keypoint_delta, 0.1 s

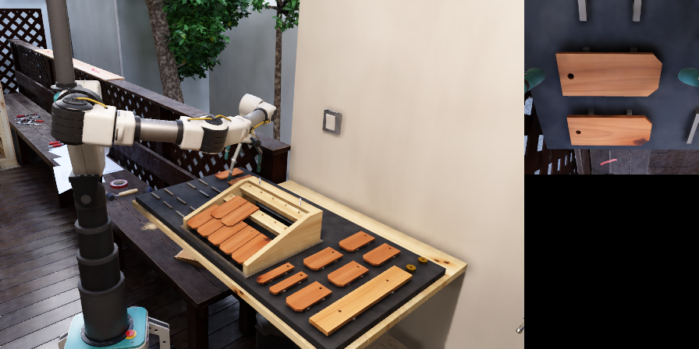R -77 678 1658, -16 97 20, -97 -12 -19, 160, tips 0 -86 199, 75 44 200, -75 43 199. Base. Camera 764, 1 39 92, 100 -3 0

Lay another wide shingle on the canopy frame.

R499509503495499499504501501t500500500i500500500m500500500 B500500500
